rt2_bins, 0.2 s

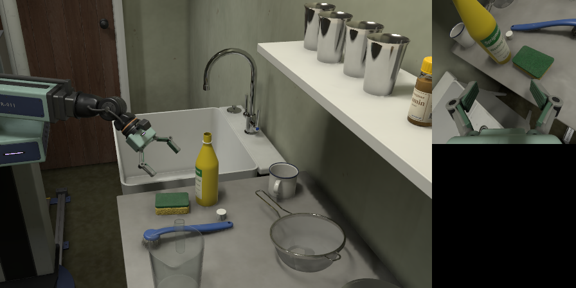R 344 581 94, 48 60 -64, 54 -78 -33, 96. Base. Camera 1453 413 770, -84 24 -48, 27 96 2

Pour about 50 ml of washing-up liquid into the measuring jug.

0 139 131 129 115 108 157 0 128 128 128
